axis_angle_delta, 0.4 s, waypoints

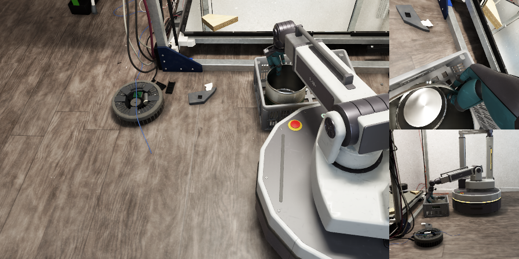R 257 -522 161, -29 32 -90, 50 -75 -43, 1, tips 16 39 122, 21 56 121, 4 54 121, -11 48 118, -27 52 107. Camera 302 600 1239, 19 -58 -79, -98 -18 -11

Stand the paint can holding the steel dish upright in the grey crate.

position: 0.0 -0.1 2.2; rotation: 0.98 0.18 0.09 0.6; gripper: 0.5; thumb: -0.1 -0.3 -0.1; index: 0.0 0.3 0.1; middle: 0.0 0.4 0.0; ring: 0.0 0.5 0.0; little: 0.0 0.4 0.1
